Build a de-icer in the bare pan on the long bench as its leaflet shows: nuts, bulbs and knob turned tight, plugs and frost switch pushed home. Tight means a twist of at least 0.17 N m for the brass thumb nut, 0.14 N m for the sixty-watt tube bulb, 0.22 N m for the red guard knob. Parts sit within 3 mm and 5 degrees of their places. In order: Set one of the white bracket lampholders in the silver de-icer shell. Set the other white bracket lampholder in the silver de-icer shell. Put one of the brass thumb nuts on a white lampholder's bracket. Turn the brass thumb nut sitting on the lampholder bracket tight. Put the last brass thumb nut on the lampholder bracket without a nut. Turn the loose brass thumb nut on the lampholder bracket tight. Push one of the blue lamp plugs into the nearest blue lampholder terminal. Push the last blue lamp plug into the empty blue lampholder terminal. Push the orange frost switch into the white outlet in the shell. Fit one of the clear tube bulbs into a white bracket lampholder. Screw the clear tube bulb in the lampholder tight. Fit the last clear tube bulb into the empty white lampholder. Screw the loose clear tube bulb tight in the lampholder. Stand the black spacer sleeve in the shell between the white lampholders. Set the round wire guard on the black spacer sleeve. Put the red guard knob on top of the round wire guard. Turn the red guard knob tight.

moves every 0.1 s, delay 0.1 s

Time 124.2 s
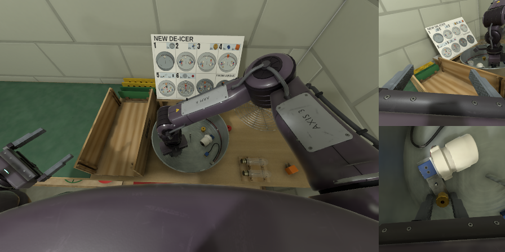C560 R488667311500600500590500544034e549554311 L401604297559507580574534442110e384530210

R501499499500499500500
R501499499500500500485
hold
hold
hold
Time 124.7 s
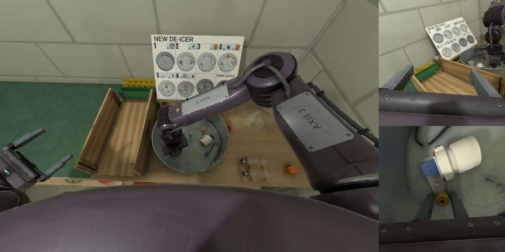C560 R489667311500600500590500545026e549554311 L401604297560507580574534442110e384530210

hold
hold
R500500499500507500493
R500500499500527500504
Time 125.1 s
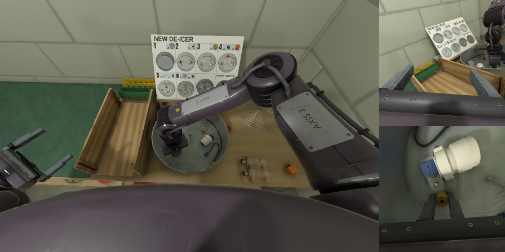C560 R489667311500600500591500541024e549554311 L401604297560507580574534442110e384530210

R500500499500546500500
R500500499500553500500
R500500499500554500500
R500500499500555500500
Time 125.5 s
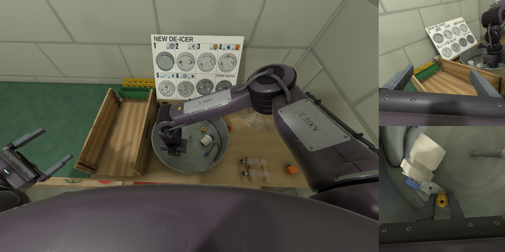C560 R488667311500600500595500467024e554563310 L401604297560507580574534442110e383530210

R500500499500555500500
R501500499500554500500
R501500499500554501500e505515495
R501500498500554500500e502509496
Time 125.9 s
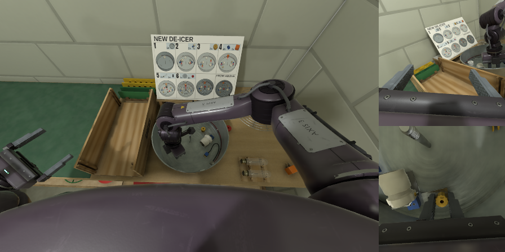C560 R488668311500600500539500408024e557571309 L401605297560507580574534442110e383531211

R501500498500554500500e500505498
R501500498500554500500e499501500
R501500498500554500500e499500500
R501500498500553500500e498500500
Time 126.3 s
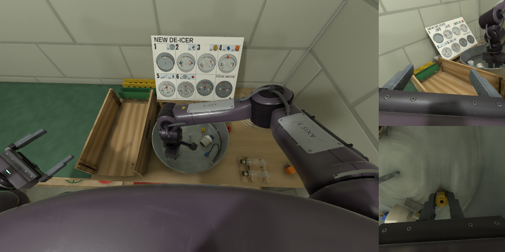C560 R488668311500600500458500409024e557573308 L401605297560507580574534442110e383531211

R501500498500553500500
R501499498500554500500e502512496
R500499498500548501500
R500500499500527501500
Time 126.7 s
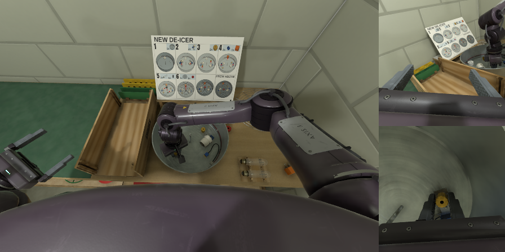C560 R488668311500600500406500465025e558577307 L401605297560507580574534442110e383531211

hold
R500500499500501500500
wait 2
R500500499500500500512
hold
